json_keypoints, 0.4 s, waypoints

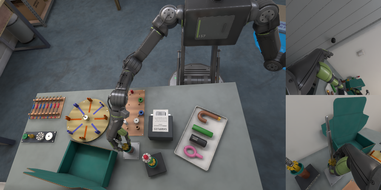R 690 -388 133, 45 42 -78, 69 -72 1, 14, tips 15 27 124, 15 67 126, 7 45 65, -10 43 57, -22 41 52. L 380 365 286, 48 -87 8, -88 -47 12, 96, tips 15 12 123, 21 -106 124, 4 -106 125, -13 -107 122, -28 -104 102. Base. Camera 798 -166 878, -43 -20 -88, -12 98 -17
{"right": {"points": [635.1, -438.5, 226.9, 677.9, -375.4, 132.7, 701.3, -399.9, 133.0], "thumb": [14.9, 27.0, 124.4], "index": [15.0, 66.8, 125.5], "middle": [6.7, 44.8, 64.6], "ring": [-9.6, 42.5, 57.1], "little": [-21.6, 41.4, 51.7]}, "left": {"points": [322.7, 470.2, 276.8, 329.5, 338.1, 293.0, 431.0, 392.6, 279.4], "thumb": [15.0, 12.0, 123.1], "index": [21.1, -105.6, 124.2], "middle": [4.0, -106.2, 125.3], "ring": [-12.6, -106.9, 121.5], "little": [-28.2, -104.4, 102.2]}, "base": [0.0, 0.0, 0.000]}

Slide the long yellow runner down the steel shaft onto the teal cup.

{"right": {"points": [635.2, -438.7, 225.7, 673.6, -371.0, 131.4, 705.7, -404.8, 131.7], "thumb": [15.0, 15.6, 124.5], "index": [15.0, 78.1, 125.5], "middle": [6.7, 43.9, 68.7], "ring": [-9.6, 42.5, 60.1], "little": [-21.6, 41.4, 53.7]}, "left": {"points": [322.8, 470.3, 276.7, 329.6, 338.2, 292.9, 431.1, 392.6, 279.4]}}
